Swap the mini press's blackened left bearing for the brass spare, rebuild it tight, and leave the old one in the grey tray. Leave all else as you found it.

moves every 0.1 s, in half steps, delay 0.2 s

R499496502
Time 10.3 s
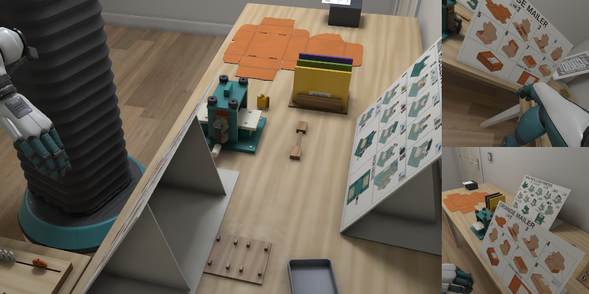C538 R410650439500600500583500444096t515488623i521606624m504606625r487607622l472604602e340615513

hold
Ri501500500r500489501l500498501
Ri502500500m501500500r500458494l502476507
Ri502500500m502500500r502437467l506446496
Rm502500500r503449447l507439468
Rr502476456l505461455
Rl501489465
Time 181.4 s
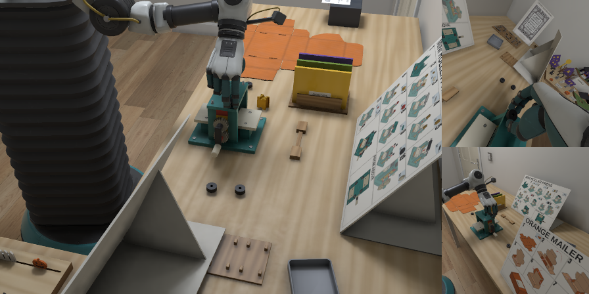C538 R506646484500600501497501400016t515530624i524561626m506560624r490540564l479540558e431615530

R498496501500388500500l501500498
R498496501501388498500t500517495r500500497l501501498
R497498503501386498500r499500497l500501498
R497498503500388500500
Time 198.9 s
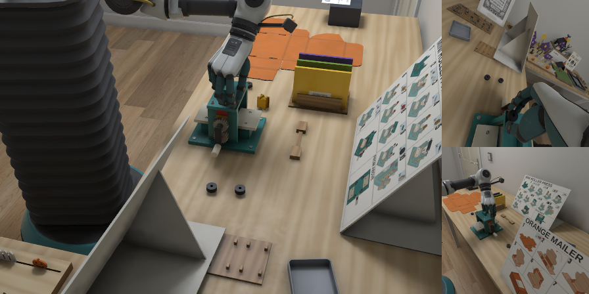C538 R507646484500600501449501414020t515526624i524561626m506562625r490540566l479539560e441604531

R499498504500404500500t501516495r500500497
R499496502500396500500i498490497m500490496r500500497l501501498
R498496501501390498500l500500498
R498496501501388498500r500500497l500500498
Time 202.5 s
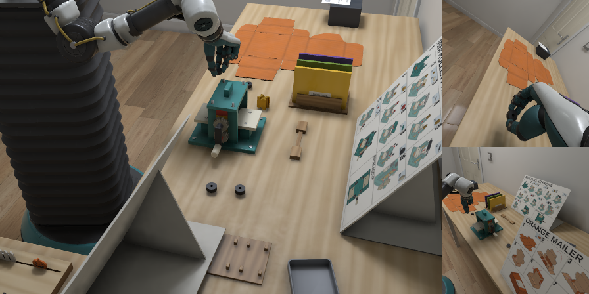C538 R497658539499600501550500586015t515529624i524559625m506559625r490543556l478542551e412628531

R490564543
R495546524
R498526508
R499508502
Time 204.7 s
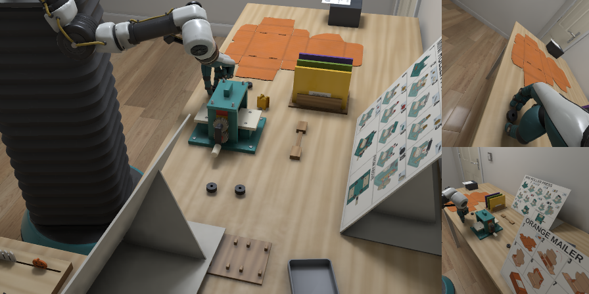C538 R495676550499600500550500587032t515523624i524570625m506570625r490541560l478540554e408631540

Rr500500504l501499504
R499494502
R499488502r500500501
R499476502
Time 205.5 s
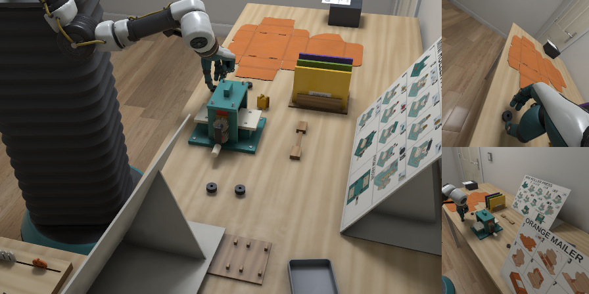C538 R496667548500600500555500583026t515527624i523568625m507568625r490540566l479539559e408631539

R512420424500556500500t500498501i500501501m500500501r500500501l500500501
R512422422500558500500
R513422420498560499500
R515422419498562499500
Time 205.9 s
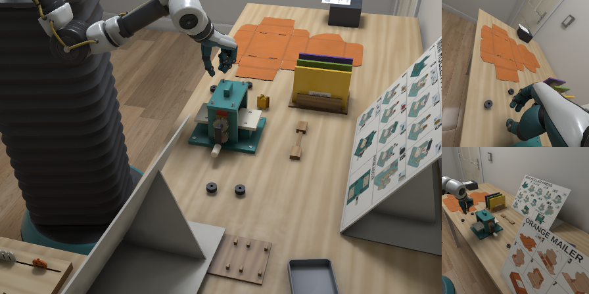C538 R498651532500600501583500556024t515528624i523567626m507566625r490540566l479539559e407630528

R513436418500562500500
R513460418500562500500
R513482418500562500500
R513496420499560502500
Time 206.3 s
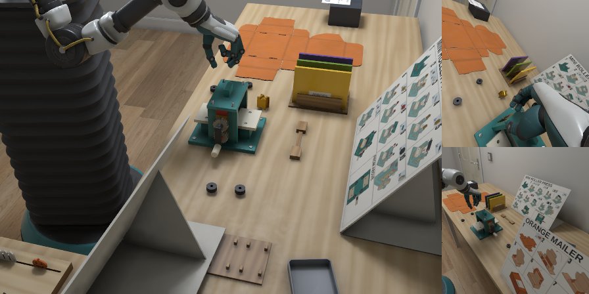C538 R501639516500600501598500518025t515527625i523568626m507567626r490540566l479539560e408628521

R510500436498548501500
R506500458498532499500
R502500480498518499500
R500498494
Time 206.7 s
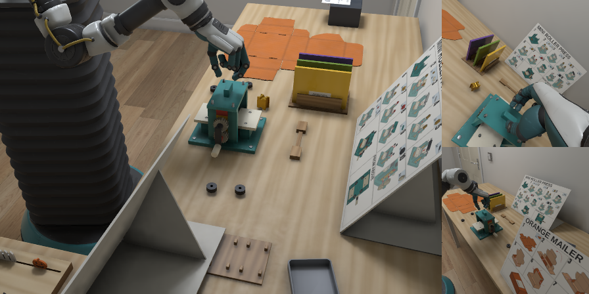C538 R504638500500600501598501479025t515527625i523568626m507567626r490540566l479539560e410625516

hold
hold
R497498503500500500500
R497504503
R499510504
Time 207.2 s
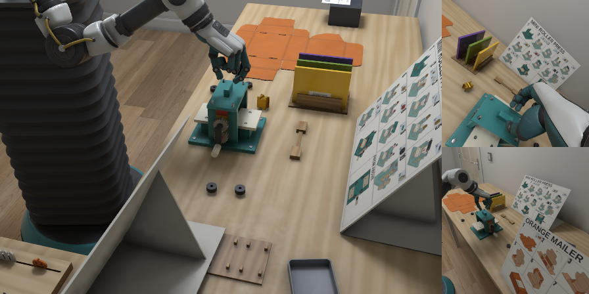C538 R504638498500600500596500474025t515527625i523568626m507567626r490540566l479539560e410625516

R499520504
R499528504
R499526504t500506500i500493500m500494500
R499518504
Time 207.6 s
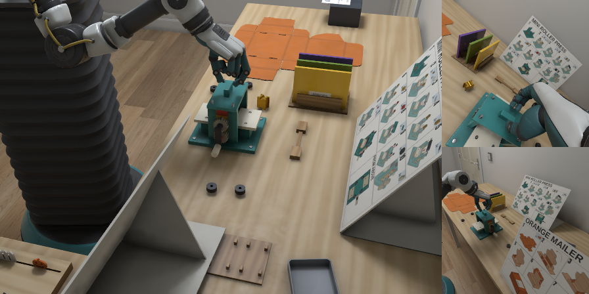C538 R504642499500600500596501474025t515527625i523568626m507567626r490540566l479539560e408626517

R497508503t500506500i500493500m500494500
R498500501t500506499i500493499m500494499
Rt500505500i500493500m500494500
Rt500502499i500497499m500499499
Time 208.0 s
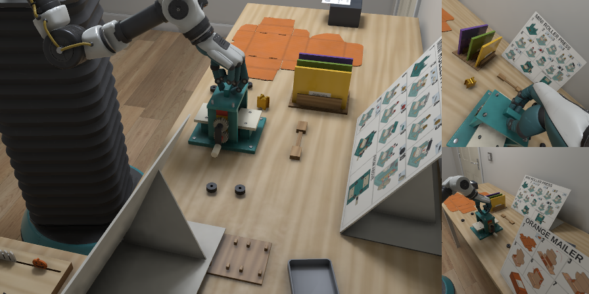C538 R504646499500600500596500474013t515533625i523561626m507561626r490540566l479539560e407627518

Rt500510497i499495498m499496498r500500499l500500499
Rt502519493i498491496m499493496r500500497l501500497
Rt502524490i498488495m499490495
Rt502523491r500500497
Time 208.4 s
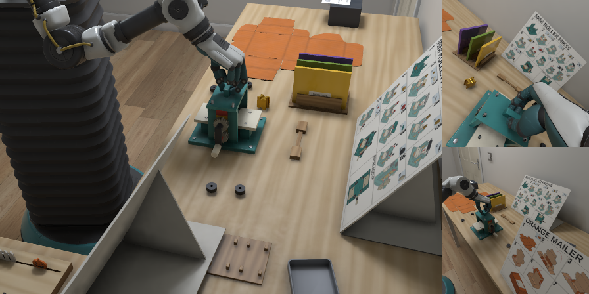C538 R504646499500600500596500474010t515534624i524558626m506559625r490540565l479539559e407627518

Rt502523491m499489495r500500497l501500498
Rl500500498
Rr500500497l500500498
Rr500500497l500500498
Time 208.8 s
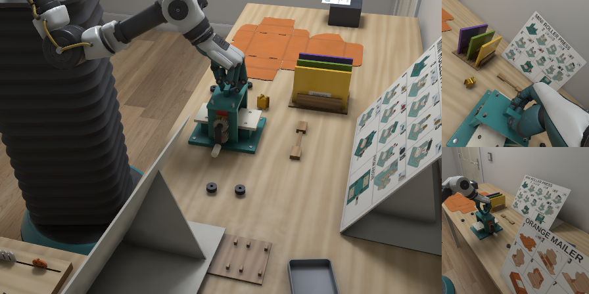C538 R504646499500600500596500474009t515535624i524558625m506558625r490540561l479539555e407627518

hold
Ri497488496r500501497l500501498
R499492502
R499480504
R498468501m500490495r499501499l500501499
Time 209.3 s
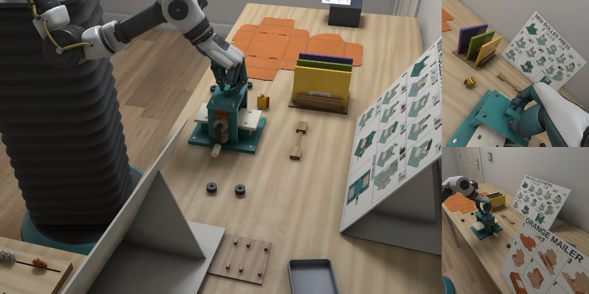C538 R504646499500600500596500474009t515535624i524558626m506558625r491540558l479540553e407627518

R496458499
R490456493
R473464471r500502499l500501499
R453480447
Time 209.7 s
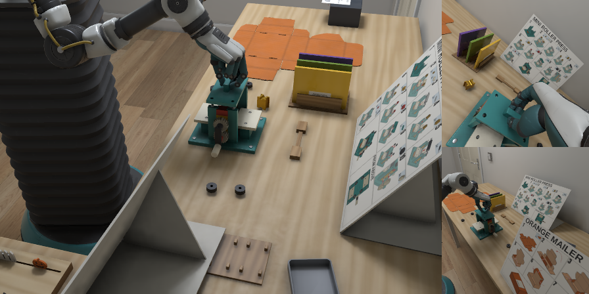C538 R504640498500600500596500474009t515535624i523558626m506558625r490541557l478541552e409625515

R438492428
R430498419
R433502422
R439504430
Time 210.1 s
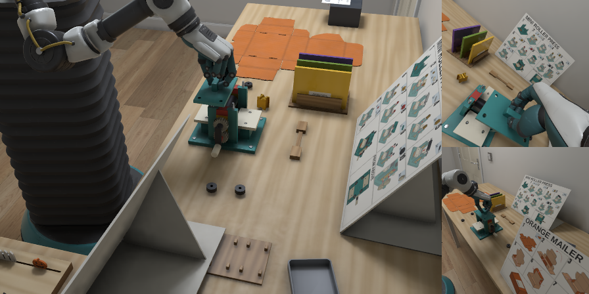C538 R493637485500600500596500474009t515535624i523558626m506558625r490543556l478542551e393619493

R448514441
R454544449
R463576456
R475600472
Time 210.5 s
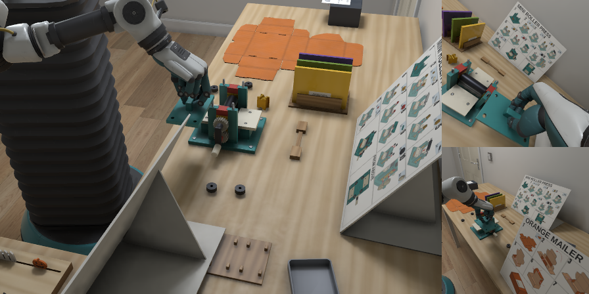C538 R481641470500600500597500474009t515535624i523558626m506558625r490543556l478542551e375599472

R489606486
R497598497
R499580502
R501550504
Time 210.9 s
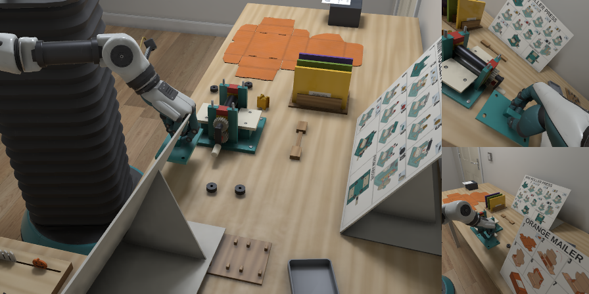C538 R476663465500600501596501474009t515535624i523558626m506558625r490543556l478542551e373611481

R501522504
R499506504
hold
R499496502
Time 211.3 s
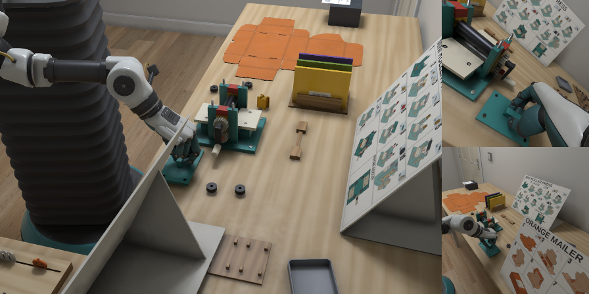C538 R476673465500600501596500474009t515535624i523558626m506558625r490543556l478542551e374616487

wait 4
R500498500
hold
hold
Rt502521492m500491496
Rt501510497i499495498m500496498
Rt500499500i500501500m500501500
Rt500497500i500503500m499503500
Rt500496500i500504500m500504500
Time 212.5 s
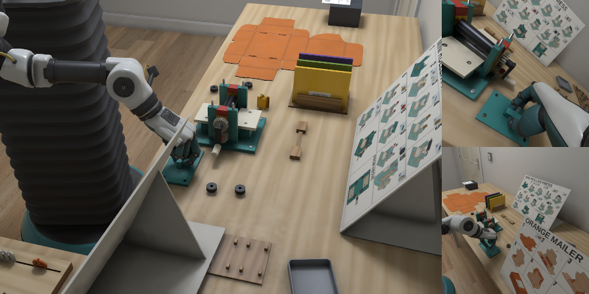C538 R476673465500600500596500474010t515534624i523559626m507559625r490543556l478542551e374616487

Rt500492500i500509500m500508500r500499502l500499501
Rt500494500i500507500m500506500r500498506l501498505
Rr500499504l500499503
Rr500497504l501498505
